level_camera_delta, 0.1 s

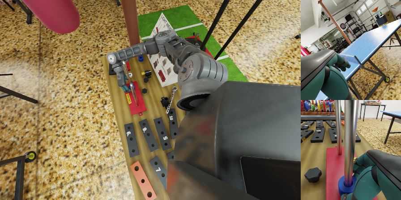R -141 720 393, 49 87 -11, -19 -2 -98, 38, tips 16 20 124, 24 73 125, 6 72 125, -10 43 55. L -367 386 -367, -39 92 4, 92 39 -8, 96, tips 15 12 123, 21 -106 124, 4 -106 125, -13 -107 122. Base. Head -85 68. Camera 752, 0 93 38, 100 0 0

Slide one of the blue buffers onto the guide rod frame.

R500500500500500500499t500499500i500501500m500501500r500500500 L500500500
